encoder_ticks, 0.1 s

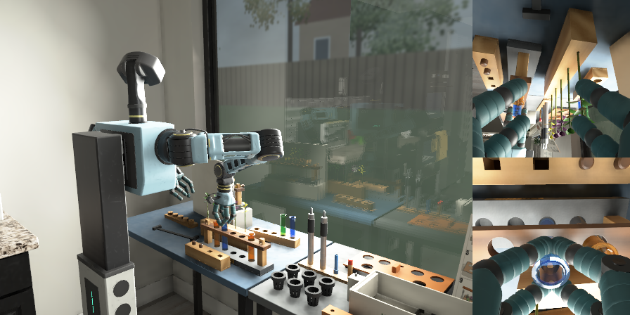R joints 94 40 -119 122 77 -63 -5, 356 -106 143, 1 6 -100, 0 100 6, 0, tips 19 -6 130, 19 6 130, -19 4 131, -19 -4 130. L joints 83 83 -109 126 -71 38 37, 383 179 201, 16 -65 -74, 97 24 0, 39, tips 19 28 131, 19 -28 131, -19 -27 131, -19 27 131. Torso joints 804. Base. Camera -636 -1184 673, 69 70 -18, 71 -71 -2
3113,2498,695,3438,2925,1334,1987,0,19,-6,130,19,6,130,-19,4,131,-19,-4,130,2993,2995,813,3477,1235,2475,2472,39,19,28,131,19,-28,131,-19,-27,131,-19,27,131,804,0,0,2048

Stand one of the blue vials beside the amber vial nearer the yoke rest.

3092,2488,685,3422,2904,1348,1991,1,19,0,127,19,-4,125,-19,-8,125,-19,8,124,2993,2995,813,3477,1236,2475,2471,39,19,27,132,19,-27,131,-19,-27,131,-19,27,131,804,0,0,2048
